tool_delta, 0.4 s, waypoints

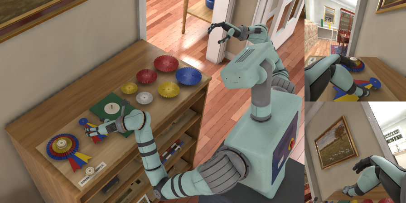R 268 767 1093, -78 18 -60, -61 -41 67, 48, tips 13 9 105, 18 69 106, 3 69 105. L -229 1002 804, -65 50 57, 68 5 73, 64, tips 13 -2 105, 18 -78 106, 4 -79 105. Base. Camera 1073, 0 73 68, 100 -1 0

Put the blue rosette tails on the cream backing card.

R500500500500500500490t500507500i500496500m500497500 L473500526500500500503t500502500i500499500m500500500 B500500500
